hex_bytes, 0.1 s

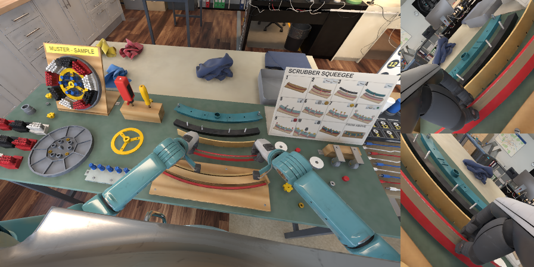R 221 595 307, -1 99 13, -9 -13 99, 0, tips 16 40 123, 21 53 125, 5 53 125. L -29 594 339, 4 99 12, -35 13 -93, 0, tips 15 -40 124, 21 -53 126, 4 -54 125. Base. Camera 651, 0 82 58, 100 0 0

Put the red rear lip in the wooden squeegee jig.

867779750800800800FFF8008008008008008008008008007E289F74E800800800FFF800800800800800800800800800800800800
